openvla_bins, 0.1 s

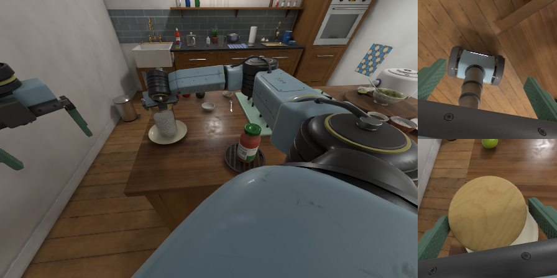R -213 -152 623, -29 5 96, 92 -26 29, 110. L -328 13 296, 0 72 69, 63 -53 56, 110. Camera 498, 0 -72 -69

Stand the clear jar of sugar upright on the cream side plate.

130 118 111 128 128 128 254 128 128 128 128 128 128 255
